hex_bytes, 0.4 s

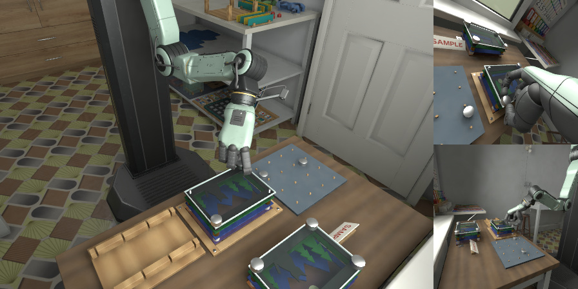R 65 515 571, 0 100 0, -30 0 -95, 1, tips 10 41 128, 36 70 130, 8 54 84, -13 51 74. Base. Camera 1304, 0 61 79, 100 -1 0

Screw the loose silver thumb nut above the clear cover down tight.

800800800800800800FFF83C7DD7FD7EE818807800800800800800800800800800
